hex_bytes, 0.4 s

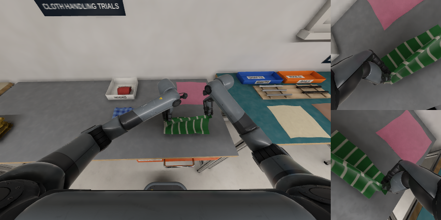R 266 560 408, 6 83 -56, -9 56 82, 0, tips 15 43 123, 24 52 125, 6 56 126, -13 47 121. L 24 557 368, 5 83 -56, 8 -56 -82, 0, tips 16 -38 124, 24 -52 125, 6 -52 125, -13 -48 121. Base. Head 0 52. Camera 1460, 0 79 62, 100 0 0

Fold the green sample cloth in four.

8267598397A9812815FEB8008008008008008008008008008008008007F984281686E7EB818FFF800800800800800800800800800800800800800800800800800
